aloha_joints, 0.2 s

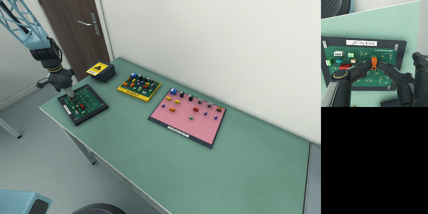R joints 0 43 12 110 -14 26 -24, 678 116 52, 2 3 -100, 69 72 4, 8, tips 0 -17 175, 30 99 175, 0 14 178, -30 95 177. Torso joints 561. Camera 96 -399 674, 66 4 -75, 7 -100 1
[-0.008, 0.755, 0.207, 1.920, -0.252, 0.460, -0.422, 0.05, 0.000, -0.017, 0.175, 0.030, 0.099, 0.175, 0.000, 0.014, 0.178, -0.030, 0.095, 0.177, 0.561]

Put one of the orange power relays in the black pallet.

[-0.005, 0.757, 0.209, 1.925, -0.251, 0.446, -0.423, 0.00, 0.000, -0.010, 0.173, 0.030, 0.099, 0.175, 0.000, 0.002, 0.173, -0.030, 0.095, 0.177, 0.561]
